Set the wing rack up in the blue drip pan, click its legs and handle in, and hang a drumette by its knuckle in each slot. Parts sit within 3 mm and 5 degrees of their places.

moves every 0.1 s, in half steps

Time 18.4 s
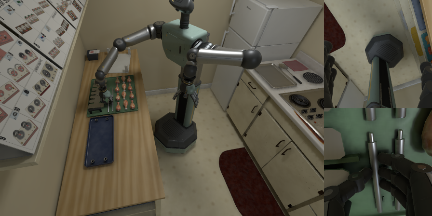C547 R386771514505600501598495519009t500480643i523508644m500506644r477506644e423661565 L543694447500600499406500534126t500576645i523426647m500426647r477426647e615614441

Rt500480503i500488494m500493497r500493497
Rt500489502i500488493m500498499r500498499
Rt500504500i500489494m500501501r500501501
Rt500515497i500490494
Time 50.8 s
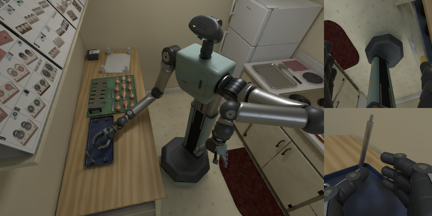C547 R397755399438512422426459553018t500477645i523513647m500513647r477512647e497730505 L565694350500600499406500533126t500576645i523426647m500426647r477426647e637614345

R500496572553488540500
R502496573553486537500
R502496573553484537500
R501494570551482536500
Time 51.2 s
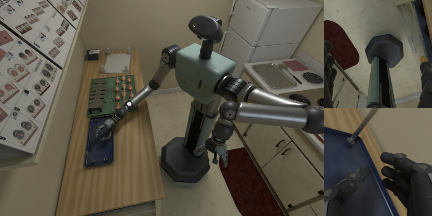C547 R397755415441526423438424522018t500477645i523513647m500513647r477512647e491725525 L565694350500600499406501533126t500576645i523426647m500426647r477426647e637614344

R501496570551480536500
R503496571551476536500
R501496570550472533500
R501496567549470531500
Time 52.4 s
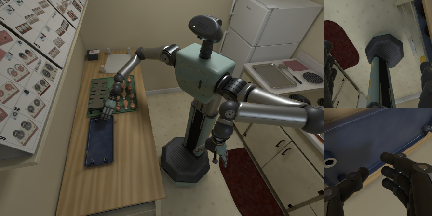C547 R397755461465571439526445421018t500477645i523513647m500513647r477512647e465678562 L565694350500600499406501533126t500576645i523426647m500426647r477426647e637614344

R501496567541452517500
R501498567539450516500
R501496567539448516500
R502496568539448513500
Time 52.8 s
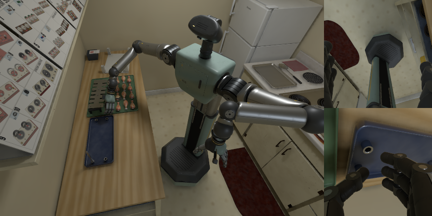C547 R397755476477584451561473425018t500477645i523513647m500513647r477512647e460664563 L565694350500600499406501533126t500576645i523426647m500426647r477426647e637614344

R500498569538448510500
R500498569535444507500
R501498567534444506500
R502498565533444503500
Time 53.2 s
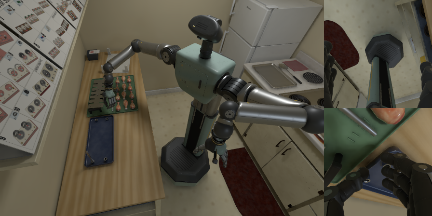C547 R397755491490594468588494453018t500477645i523513647m500513647r477512647e457661562 L565694350500600499406501533126t500576645i523426647m500426647r477426647e637614344

R502498565532442500500
R500498564531440499500
R500500564532440497500
R502502561531442495500e478506466
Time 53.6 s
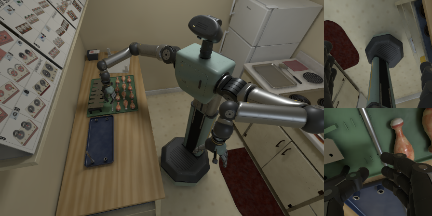C547 R398755506502599488600498495018t500477645i523513647m500513647r477512647e454665557 L565694350500600499406501533126t500576645i523426647m500426647r477426647e637614344

R503504555526448494500e476494470
R502512540518464497500e482500476
R504524521511480497500e491504483
R503518506
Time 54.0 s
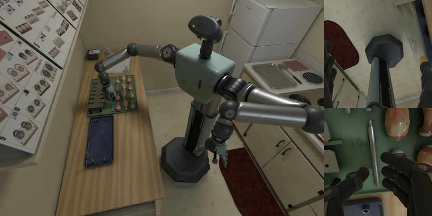C547 R398758513506600501598494518018t500477645i523513647m500513647r477512647e451664552 L565694350500600499406501533126t500576645i523426647m500426647r477426647e637614344

hold
hold
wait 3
R504498498
hold
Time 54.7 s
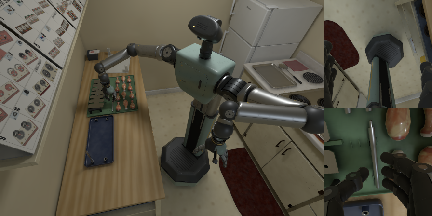C547 R398758513506600501598494518018t500477645i523513647m500513647r477512647e450664552 L565694350500600499406501533126t500576645i523426647m500426647r477426647e637614345

hold
hold
R503508499
R504520498
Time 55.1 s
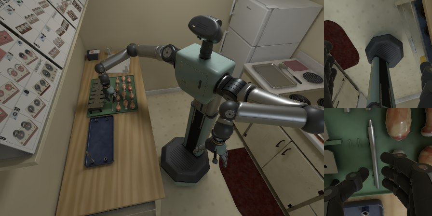C547 R398760513506600501598494518018t500477645i523513647m500513647r477512647e450665551 L565694350500600499406501533126t500576645i523426647m500426647r477426647e637614345

R504538498
R503550495
R504548498
R504538498500498500500
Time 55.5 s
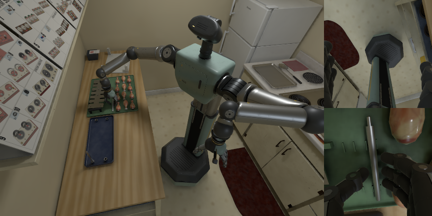C547 R398770512506600501598493518018t500477645i523513647m500513647r477512647e450669549 L565694350500600499406501533126t500576645i523426647m500426647r477426647e637614345

R502522501
R500512500500500500500
R502504501
Rt500498501
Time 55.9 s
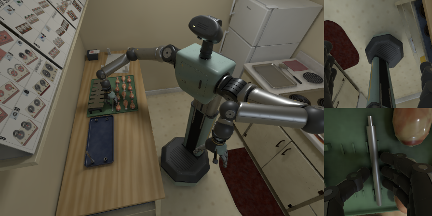C547 R398772512506600501598494519017t500479645i523513647m500513647r477512647e450671547 L565694350500600499406501533126t500576645i523426647m500426647r477426647e637614345

Rt500496501
Rt500495501
Rt500494501i500491497m500490496r500490496
Rt500494502i500487495m500487495r500488495
Rt500493502m500488495r500489495
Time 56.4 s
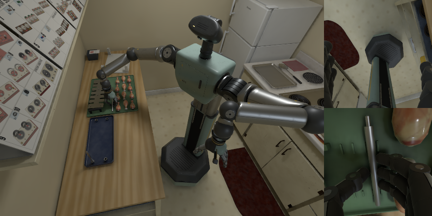C547 R398772512506600501598494519009t500477644i523505644m500504643r477504643e450671547 L565694350500600499406501533126t500576645i523426647m500426647r477426647e637614345

Ri500493495r500493496
Rt500494502i500493495m500492495r500492495
Rt500496502i500492495m500492495r500491494
Rt500497502i500492495m500492495r500491495
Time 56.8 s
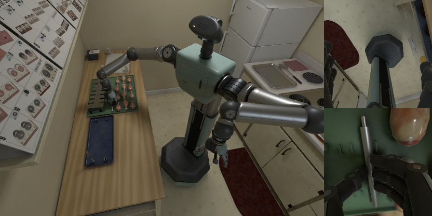C547 R399772512506600501598493519005t500475645i523498639m500498640r477498639e450671548 L565694350500600499406500533126t500576645i523426647m500426647r477426647e637614344

Rt500499501i500493496
Rt500502500i500495497m500495497r500494497
Rt500504499i500497499m500497498r500496499
hold
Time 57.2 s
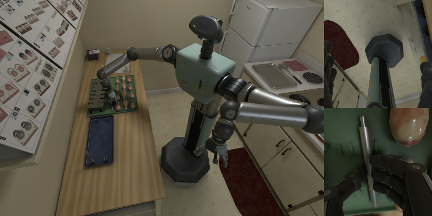C547 R399772512506600501598493519005t500475646i523498639m500498639r477498639e450671548 L565694350500600499406500533126t500576645i523426647m500426647r477426647e637614344

hold
R493506500500500496500t500505499i500512507m500511507r500511507
R491508499502500492500t500508498i500510506m500510506r500510506
R493508500503500490500i500507504m500507504r500507504
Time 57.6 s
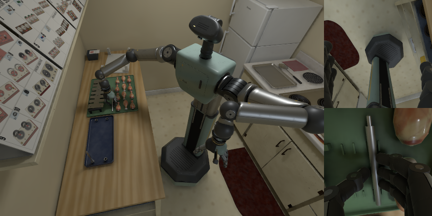C547 R397772512510600502598490519010t500480644i523508645m500507645r477507646e448672545 L565694350500600499406501533126t500576645i523426647m500426647r477426647e637614344

R499508502501500491500t500504499i500502501m500502501r500502501
R503506502501500494500e490502481
Re494498487
R507508504
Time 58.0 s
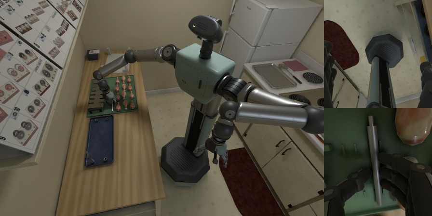C547 R397772511513599502597487519010t500481644i523509646m500509646r477509646e447672541 L565694350500600499406501533126t500576645i523426647m500426647r477426647e637614345

hold
hold
Rt500503500i500498500m500498500r500498500
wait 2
Rt500503499r500499499
R505508503r500499499
hold
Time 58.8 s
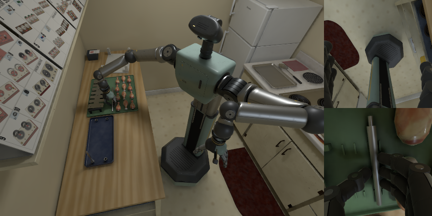C547 R397772512512599502597487519009t500481644i523508646m500508646r477508646e447672542 L565694350500600499406501533126t500576645i523426647m500426647r477426647e637614344

hold
R505502503
R505496503
R503480502t500502500r500499500
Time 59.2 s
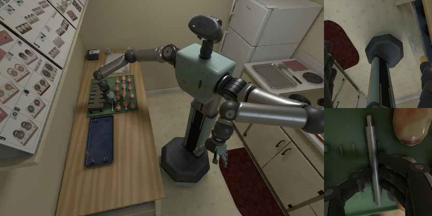C547 R398772512513599503597487519008t500482643i523508646m500508646r477508646e447672542 L565694350500600499406501533126t500576645i523426647m500426647r477426647e637614344

R503462502e495472509
R503444502t500502500i500499500m500499500r500498500e493458512
R504438500t500503499i500498499m500498499e494460510
R504448500t500499502i500499501m500499501r500499501e496470507
